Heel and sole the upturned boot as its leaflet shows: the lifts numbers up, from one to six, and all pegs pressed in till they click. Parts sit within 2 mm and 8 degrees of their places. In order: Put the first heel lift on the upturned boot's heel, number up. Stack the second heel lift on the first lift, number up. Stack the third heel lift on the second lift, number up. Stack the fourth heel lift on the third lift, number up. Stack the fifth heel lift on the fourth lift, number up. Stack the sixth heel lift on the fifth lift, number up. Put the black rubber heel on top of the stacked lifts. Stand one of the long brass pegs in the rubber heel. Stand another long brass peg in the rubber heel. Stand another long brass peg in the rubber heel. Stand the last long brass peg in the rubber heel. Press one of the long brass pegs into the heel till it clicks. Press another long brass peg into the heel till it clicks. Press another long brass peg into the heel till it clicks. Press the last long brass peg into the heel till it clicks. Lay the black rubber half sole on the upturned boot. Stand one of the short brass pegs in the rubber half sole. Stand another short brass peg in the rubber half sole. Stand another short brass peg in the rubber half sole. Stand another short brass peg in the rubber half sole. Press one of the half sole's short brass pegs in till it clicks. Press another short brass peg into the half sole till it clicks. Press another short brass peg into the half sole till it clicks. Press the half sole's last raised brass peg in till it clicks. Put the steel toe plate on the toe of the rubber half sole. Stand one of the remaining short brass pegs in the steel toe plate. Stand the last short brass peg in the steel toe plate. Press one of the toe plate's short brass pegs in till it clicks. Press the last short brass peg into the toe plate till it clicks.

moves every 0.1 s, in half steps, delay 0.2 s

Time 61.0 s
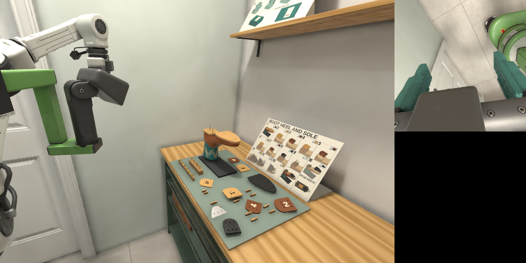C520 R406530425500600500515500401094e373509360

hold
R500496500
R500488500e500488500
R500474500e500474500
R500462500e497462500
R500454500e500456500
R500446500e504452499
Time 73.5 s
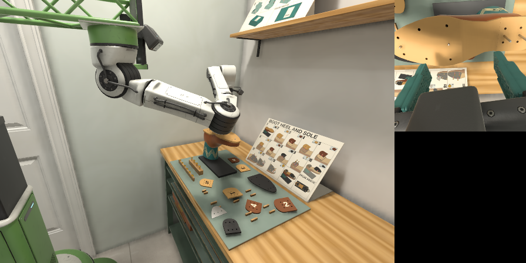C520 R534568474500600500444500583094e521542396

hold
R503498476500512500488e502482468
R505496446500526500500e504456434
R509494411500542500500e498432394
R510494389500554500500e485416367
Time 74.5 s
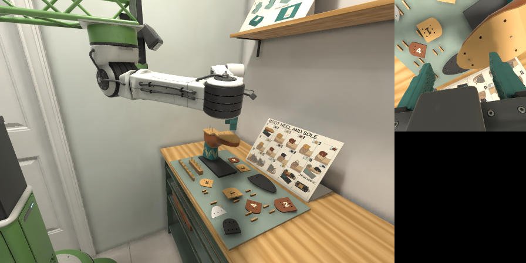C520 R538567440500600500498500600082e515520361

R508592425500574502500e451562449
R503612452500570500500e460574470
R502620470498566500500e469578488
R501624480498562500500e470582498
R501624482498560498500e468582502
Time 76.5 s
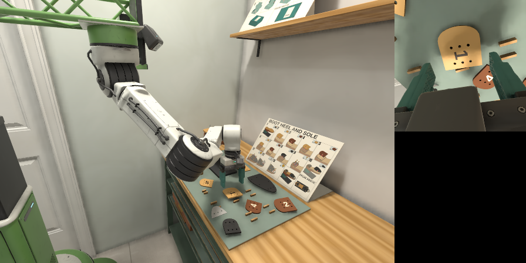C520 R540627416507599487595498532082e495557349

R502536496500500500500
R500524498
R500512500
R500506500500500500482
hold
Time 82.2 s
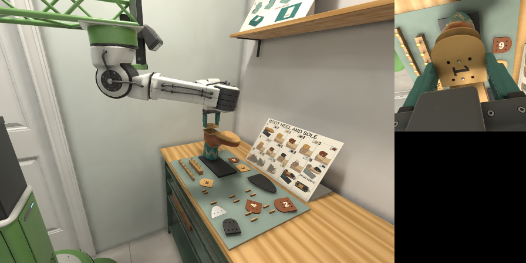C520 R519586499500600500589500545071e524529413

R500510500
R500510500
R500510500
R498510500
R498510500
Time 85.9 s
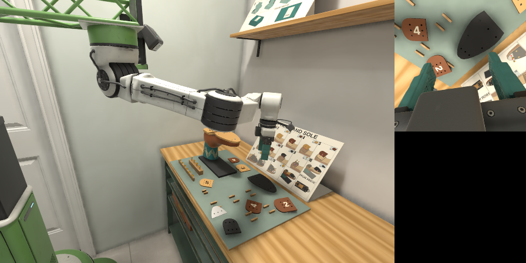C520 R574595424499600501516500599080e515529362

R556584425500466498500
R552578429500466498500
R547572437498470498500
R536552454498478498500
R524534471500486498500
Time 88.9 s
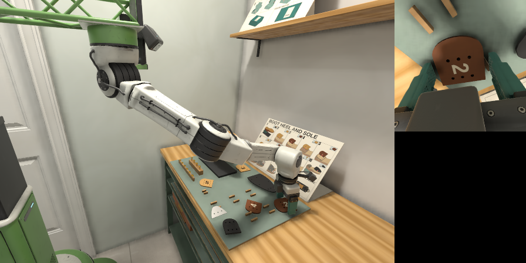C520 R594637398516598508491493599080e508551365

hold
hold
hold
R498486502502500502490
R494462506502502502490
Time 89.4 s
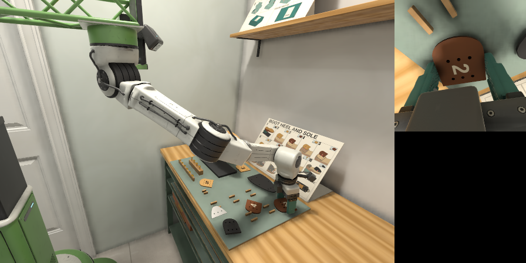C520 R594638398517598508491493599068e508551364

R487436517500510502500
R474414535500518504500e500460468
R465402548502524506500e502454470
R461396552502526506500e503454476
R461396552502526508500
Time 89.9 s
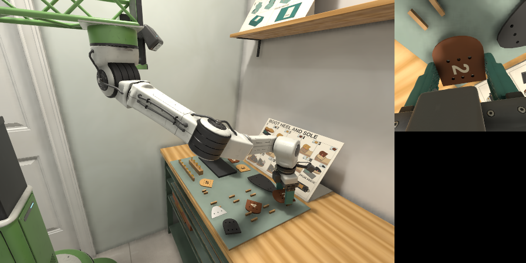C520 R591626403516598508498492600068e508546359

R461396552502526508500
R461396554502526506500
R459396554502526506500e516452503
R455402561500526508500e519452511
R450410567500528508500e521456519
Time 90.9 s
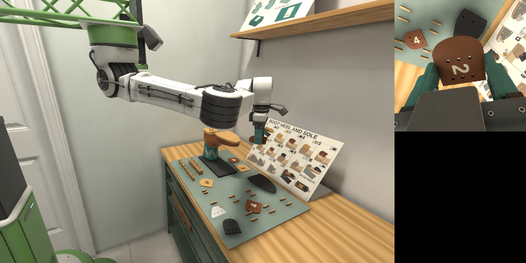C520 R567577435509600504547492588068e514525360

R427502598500526506500
R427502600500526504500
R427504598500526504500
R427504598500526504500e519506583
R427504598500526506500e515506585
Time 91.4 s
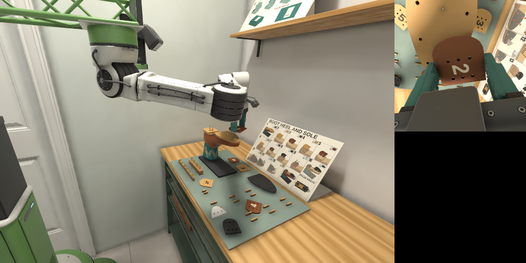C520 R548575460505600502568495573068e521526377

R427504598500526506500e511506592
R429506598498526504500e507502596
R435506590498524504500
R442506577500520502500
R459512554500516502500
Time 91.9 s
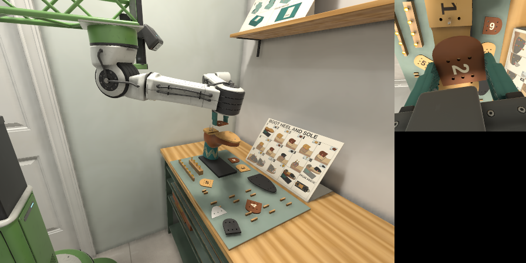C520 R529576487502600501583498555068e525527401

R478520529
R493520510
R498510502
hold
R500500500500502500500
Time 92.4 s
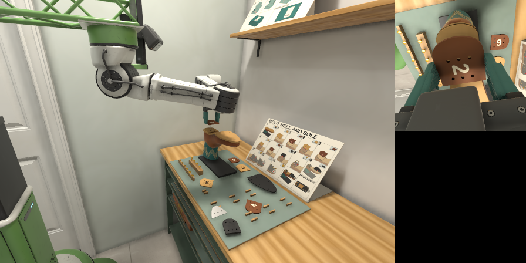C520 R520580499500600500589500545068e524530413

hold
R500498500500500500500
hold
R500500498
R498504498
R498508498
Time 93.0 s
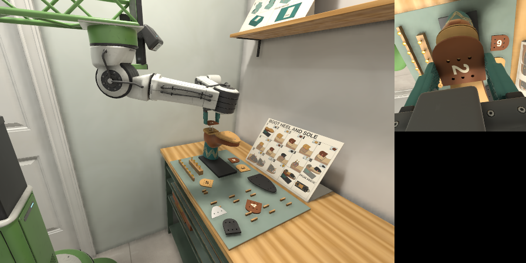C520 R520581499500600500589500545068e524530414

R500510498
R502510498
R500510498
R500510500
R500510500
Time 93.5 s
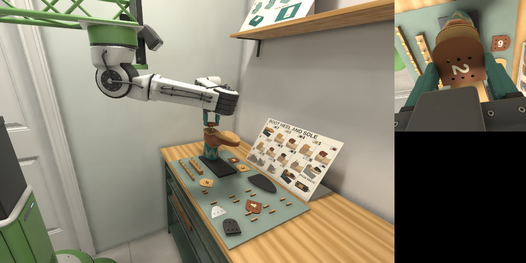C520 R520583499500600500589500545068e523532413

R500510500
R498510500
R498510500
R500510500
R500510500
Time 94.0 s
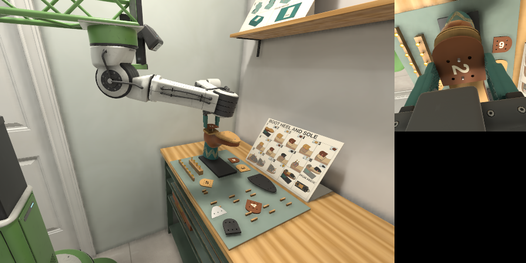C520 R519586499500600500589500545068e523534413

R500508500
R500508500
R500510500
R500510500e500498500
R500508500
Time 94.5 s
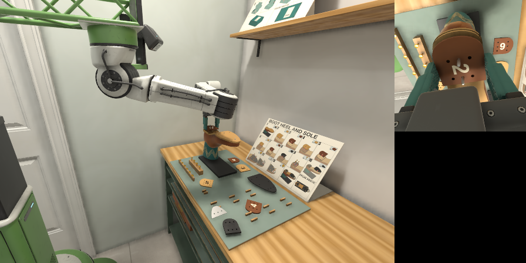C520 R520589499500600500589500545068e523535413

R500506498500502500510
R500506498500502500509
R500502500500500500500
hold
R498498500
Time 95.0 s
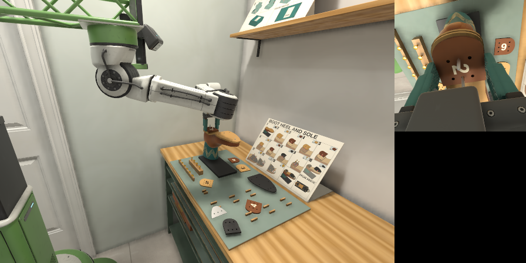C520 R520591499500600500590500544068e522536413

hold
hold
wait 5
R500476498
R502452498500498500505
R516446491498492502500
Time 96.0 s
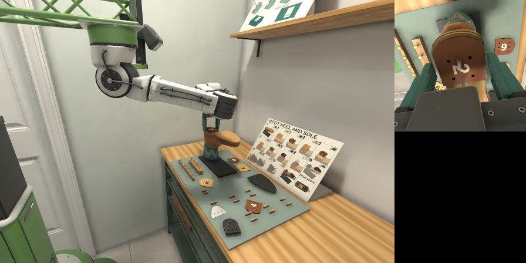C520 R519591499500600500590500544077e522536413

R533454482498484502500
R562466465498470504500
R587478451498456504500
R603484444500450506500e506476460
R605484442500448506500e504474464
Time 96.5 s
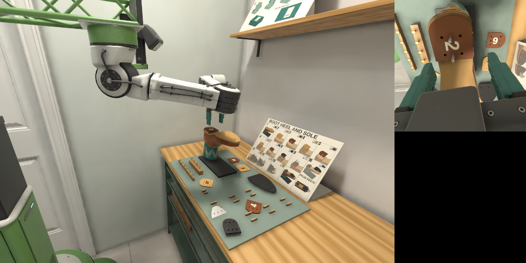C520 R527579495498600499583502555082e524529410

R607488442500446506500e503478474
R605500442500442506500e503484490
R593530449500434508500e500500500
R578560456503428510500
R550592471504432508500
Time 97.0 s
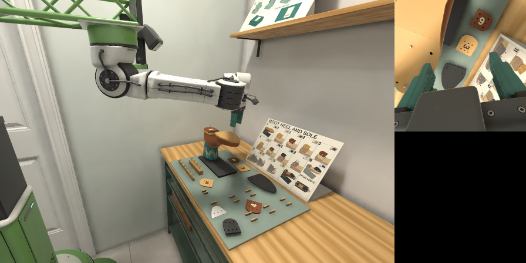C520 R554577480493600497547506588082e525523402

R525614485504438508500
R506624496504442508500e487556525
R498624500504446506500e488552531
R496614502504452506500e484550533
R498600502504458506500e482546535
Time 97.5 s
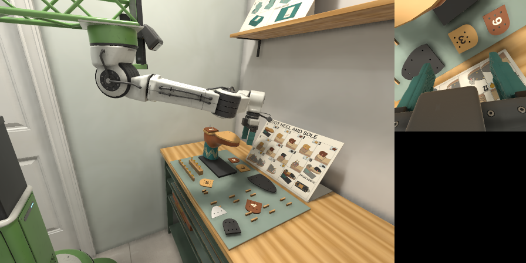C520 R567601472487599494490504599082e523534407

R498574500504468504500e488534529
R498546500502480502500
R498522500500490500500
hold
hold
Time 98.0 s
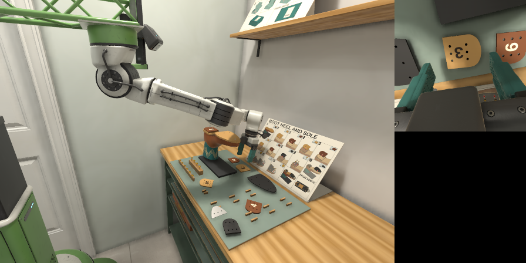C520 R566624472484598493458500591082e520544415

hold
R498522500500506500500
R494544500500512500500
R492554500500512500500
R494548500500510500500
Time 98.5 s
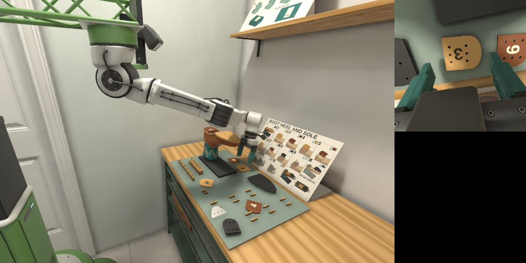C520 R566626473484598492457500590082e519545416

R496538500500506500500
R498526500
R500514500
R500508500500500498482
hold
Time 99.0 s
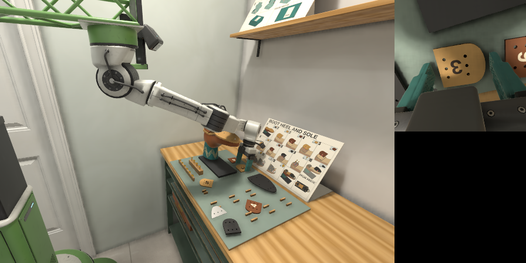C520 R565638473483598494464500593082e516551420

hold
hold
hold
hold
hold
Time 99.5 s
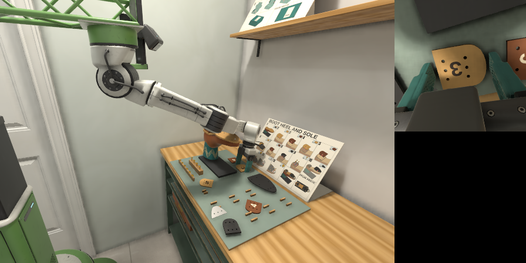C520 R565639473484599493464500593077e516551420

hold
R498496500500500500490
R498474500500500500490
R500444500500500500490e518472469
R502410500500498500500e524454459
R500386498e526444457
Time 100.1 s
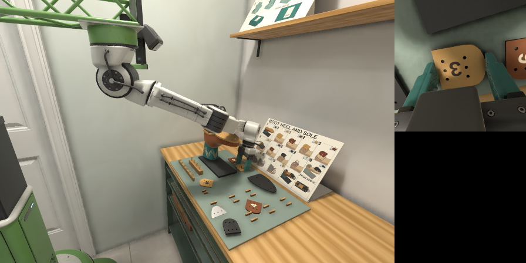C520 R565637473484599493464500593071e516551419

R500374498500496502500e524440463
R498374500e520438471
R498374500500498502500e517438477
R496372502500496502500e513436483
R484378509e511440489
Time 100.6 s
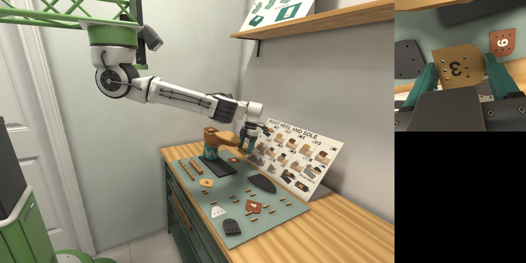C520 R565609473485599493462500593071e523537408

R465388520500496502500e510444495
R436412536500496500500
R413438549500496500500
R399470558498496502500
R393492562500496502500e500498528
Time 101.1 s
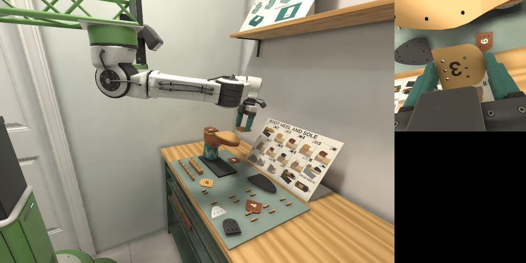C520 R557579477485599493459500591071e525522405

R389504564500496502500
R391506560
R403508555500498502500
R422510544500498500500
R452518529500498500500e495508524
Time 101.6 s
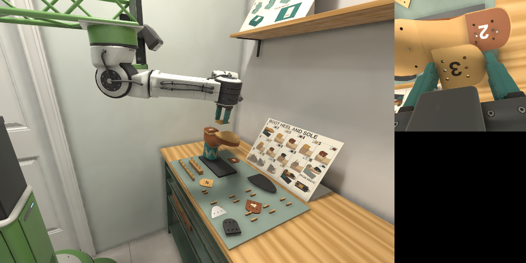C520 R530576493485599492456500590071e525522412

R475524513
R492516504
hold
hold
hold
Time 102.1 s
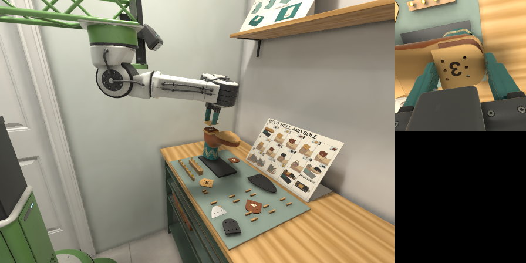C520 R518580499484598492455500589071e524525418

R500502498
R500506498
R502510500
R502512500
R500512500
R498510500
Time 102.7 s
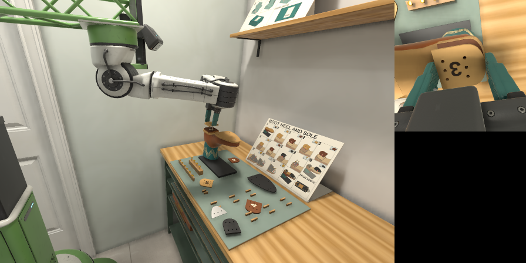C520 R518582499485598492455500589071e524526418

R500510500
R500512498
R500512498
R500510498
R500510500
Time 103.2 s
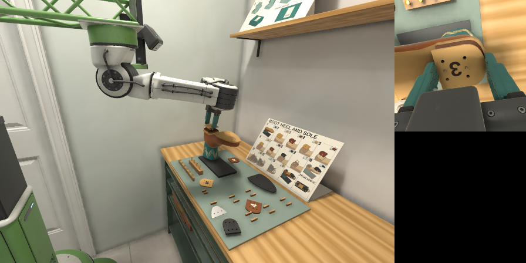C520 R518585499485598492455500589071e523528418

R500512498
R500512498
R500510498500500498500
R500508498500500498510
R500504498498500500509
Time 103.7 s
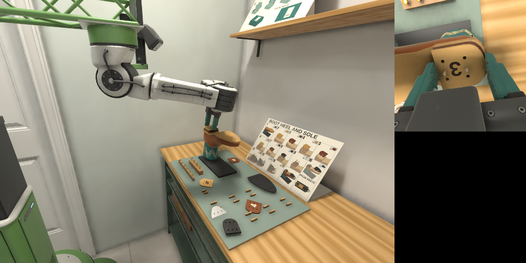C520 R518588499485599492455500589071e523530418

hold
hold
hold
hold
hold
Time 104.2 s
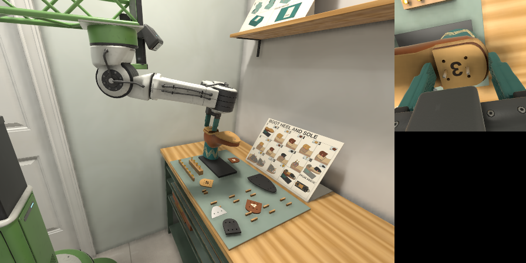C520 R518589499485598491455501589080e523530418

hold
R500476500
R502454496e506472494
R509450473500506498500e509470473
R521460447500512496500e511474443
R531468416500516496500
R538474398500520496500
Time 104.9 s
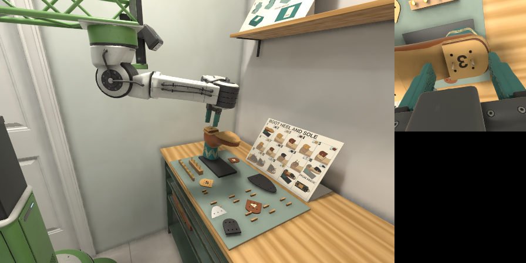C520 R520581495486599492458501591080e524526416

R542476390498524496500
R544478387498524496500e490488390
R544478387498522496500e484482391
R544478387500522494500e478462391
R542478388500522494500e474450397
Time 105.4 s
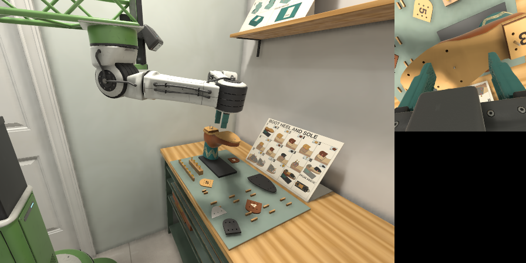C520 R530574468489599494476503597080e524523390

R542480386498524496500e466462400
R542492386498524496500e461488408
R544504389500526496500e457500414
R540534394500528496500e456518422
R539554404500528494500e456528432
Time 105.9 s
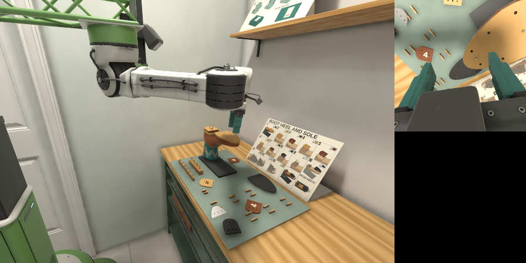C520 R542570438492600496498504600080e516515362

R531576416500526494500
R528590428500524494500
R525600437500524496500
R523604443502524496500e465576478
R523606445502524494500
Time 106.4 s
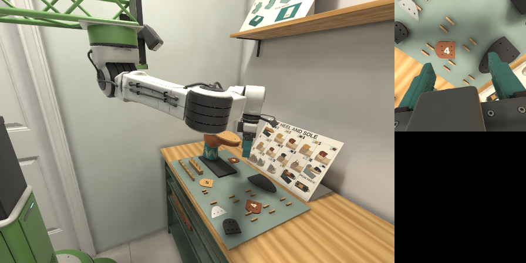C520 R551589415496600498522503597080e505524346

R521604445500522494500
R521598447500520496500
R519588453502520496500
R514566465502514496500
R509540477500508496500
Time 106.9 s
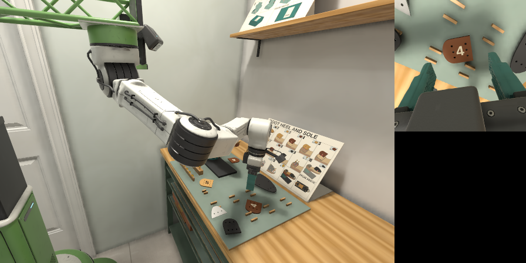C520 R557616400498600500542501591080e497542342

R503518490500504498500
R502506498
hold
R500498500
R498498500498500498495
